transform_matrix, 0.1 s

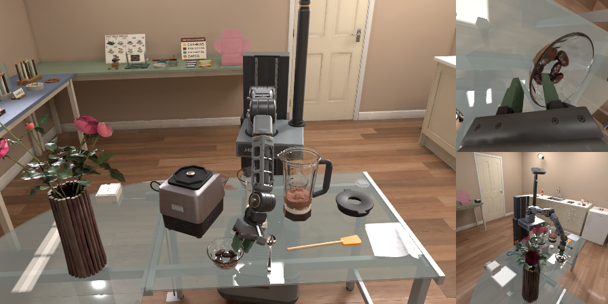R 658 -15 49, 26 -37 -89, 52 -72 46, 34. Base. Camera 1635 140 927, -88 -17 -45, -18 98 -3
matrix: 0.809 0.525 0.264 0.658 0.588 -0.718 -0.373 -0.015 -0.006 0.457 -0.889 0.049; gripper: 0.034
base: 0.000 0.000 0.000

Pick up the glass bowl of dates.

matrix: 0.809 0.525 0.265 0.658 0.588 -0.718 -0.373 -0.015 -0.005 0.458 -0.889 0.050; gripper: 0.000
